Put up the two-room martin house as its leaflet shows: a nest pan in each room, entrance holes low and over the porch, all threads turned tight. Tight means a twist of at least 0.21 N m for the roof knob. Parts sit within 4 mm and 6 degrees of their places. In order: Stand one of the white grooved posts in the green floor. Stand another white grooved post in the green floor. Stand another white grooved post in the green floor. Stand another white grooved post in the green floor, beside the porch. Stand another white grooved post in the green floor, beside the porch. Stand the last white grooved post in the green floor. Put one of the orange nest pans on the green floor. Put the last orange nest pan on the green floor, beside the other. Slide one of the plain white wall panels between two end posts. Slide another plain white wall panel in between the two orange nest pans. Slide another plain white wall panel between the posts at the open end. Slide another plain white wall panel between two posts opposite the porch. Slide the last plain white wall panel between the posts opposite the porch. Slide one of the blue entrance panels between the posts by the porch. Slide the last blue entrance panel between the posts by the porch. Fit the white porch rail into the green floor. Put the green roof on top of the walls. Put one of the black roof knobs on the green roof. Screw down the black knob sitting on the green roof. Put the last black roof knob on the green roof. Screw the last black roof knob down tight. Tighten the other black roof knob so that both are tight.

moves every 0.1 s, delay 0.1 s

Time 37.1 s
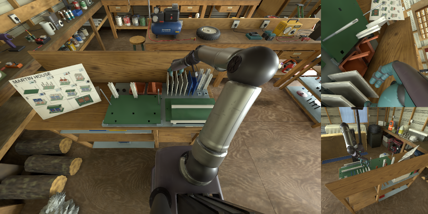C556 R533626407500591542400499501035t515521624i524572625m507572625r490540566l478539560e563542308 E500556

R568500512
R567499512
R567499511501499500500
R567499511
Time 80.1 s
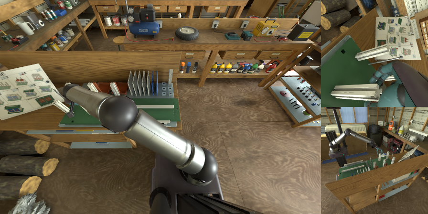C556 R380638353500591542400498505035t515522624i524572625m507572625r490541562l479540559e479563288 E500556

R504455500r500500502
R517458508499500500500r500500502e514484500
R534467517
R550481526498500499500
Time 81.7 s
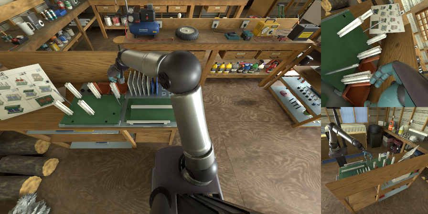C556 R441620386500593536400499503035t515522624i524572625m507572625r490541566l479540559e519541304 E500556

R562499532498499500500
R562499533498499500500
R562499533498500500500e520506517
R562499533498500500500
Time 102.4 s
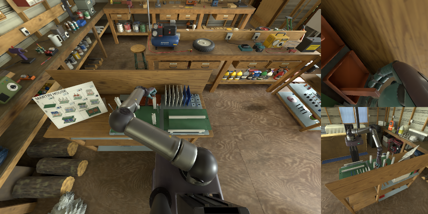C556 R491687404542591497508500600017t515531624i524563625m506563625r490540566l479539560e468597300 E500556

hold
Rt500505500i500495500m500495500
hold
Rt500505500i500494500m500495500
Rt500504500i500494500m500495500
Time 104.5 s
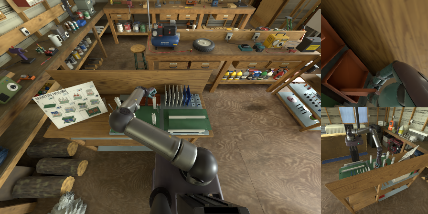C556 R491688404542591497508500600002t515537624i526553625m508555625r491541558l481536558e468597300 E500556

Rt503534483i494487494l502498503
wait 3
R501488499e500496499
R501475499e501487496
R499459500e502478492
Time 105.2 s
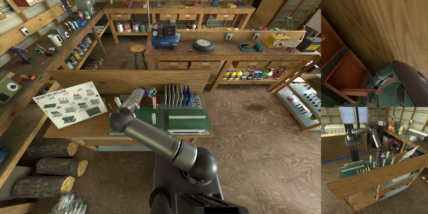C556 R491687404542591497508500600002t515538624i524554625m509555625r491541558l482534561e468597300 E500556

R496448500
R493439500
R492436500500499500500
R493447500499493499500
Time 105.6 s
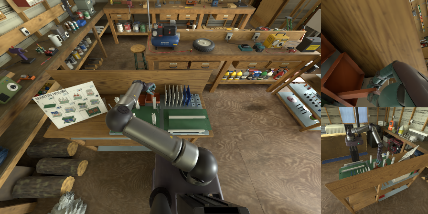C556 R489671405542591497508500600002t514538624i524554625m509556626r491541558l482534561e469588297 E500556

R495461500498487499500
R497475499496481499500
R498481499496479499500
R499484498496477499500
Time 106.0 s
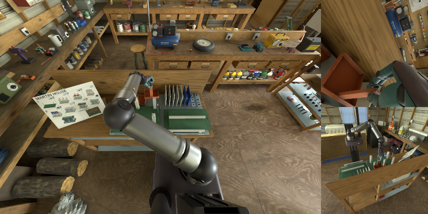C556 R487656405543590500495502600002t514538624i524554625m509556626r491541558l482534561e474575295 E500556

R499485498496477500500
R499485498496477501500
R499485499496477501500
R499485498496477501500
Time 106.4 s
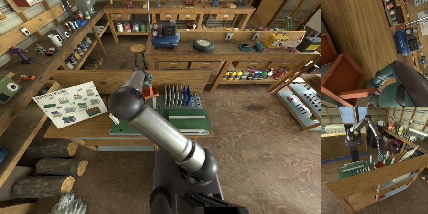C556 R486651405543590506472507596002t514538624i524554625m509556626r491541558l482534561e484562297 E500556

R499485498496477501500
R499484498496477502500
R500484498496477502500
R500483499496477503500
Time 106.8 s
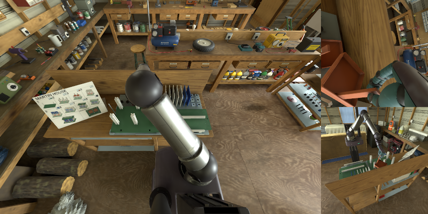C556 R485646405539591514444512582002t514538624i524554625m509556626r491541558l482534561e498551301 E500556

R500484499496477503500e543486516
R499484499496477503500
R499484499496477504500
R499483499496477504500
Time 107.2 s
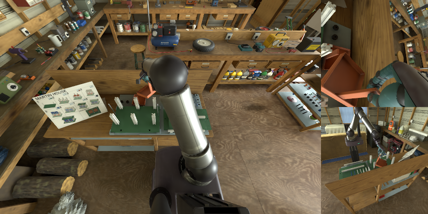C556 R484641405532593520423513562002t514538624i524554625m509556626r491541558l482534561e513545306 E500556

R500483499497477505500
R500484498497477504500
R499485498497477505500
R498486497497477505500
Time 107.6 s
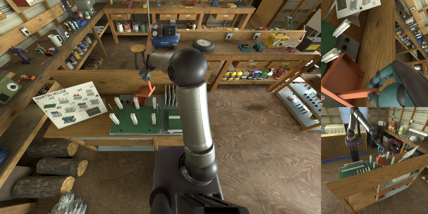C556 R483636406523595523410512542002t514538624i524554625m509556626r491541558l482534561e526544311 E500556

R498486496497477505500
R497487494497477505500
R496488493497477505500
R494490492498477505500
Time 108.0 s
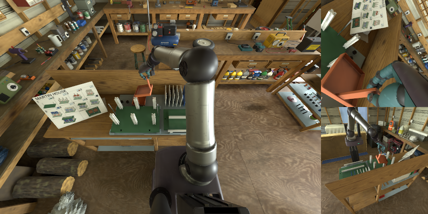C556 R481631405510596525401507511002t514538624i524554625m509556626r491541558l482534561e534546315 E500556

R494491492498478505500
R493493491499478506500
R493494490498477506500
R493496489499477506500e503514515
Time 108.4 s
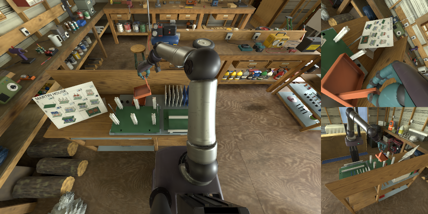C556 R478628402498597524401502484002t514538624i524554625m509556626r491541558l482534561e538549320 E500556

R493497489499477505500
R493499489500477505500
R493499489500477505500
R493500489500477506500
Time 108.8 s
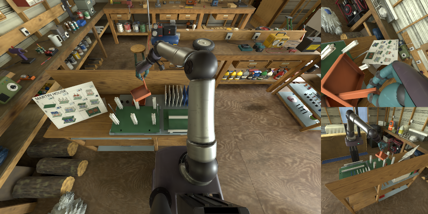C556 R475627399485597521410495457002t514538624i524554625m509556626r491541558l482534561e539553325 E500556

R493499489500478505500
R493500489500478505500
R494501488501477505500
R496504488501477505500
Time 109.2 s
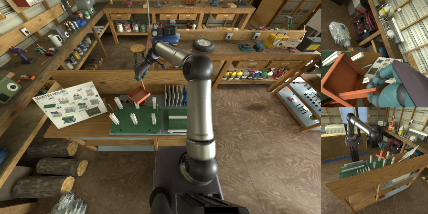C556 R472628396476596516423491437002t514538624i524554625m509556626r491541558l482534561e539559330 E500556

R498506488502477505500
R500508489502478504500
R502508490502478504500
R504509492502479504500
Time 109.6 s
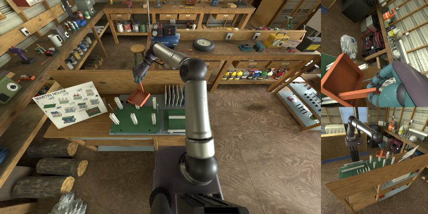C556 R470630391466593509447489416002t514538624i524554625m509556626r491541558l482534561e537565334 E500556

R506509493502479503500
R506509494502480503500
R506508494502481502500
R506508495502483502500
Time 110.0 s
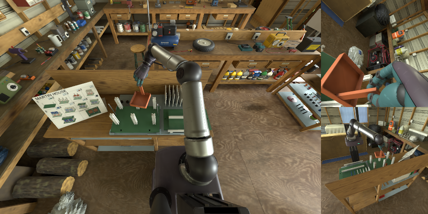C556 R471633389460592502470489405002t514538624i524554625m509556626r491541558l482534561e535571337 E500556

R506507495503484502500
R505507495502484502500
R505507495502485501500
R504509496502488501500
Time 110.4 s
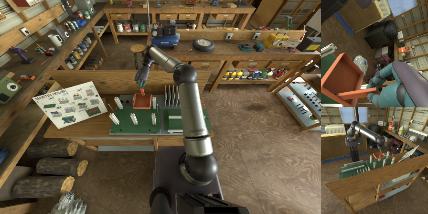C556 R472636387458591497488492401002t514538624i524554625m509556626r491541558l482534561e532575339 E500556

R504509497502491501500
R503506497
hold
hold
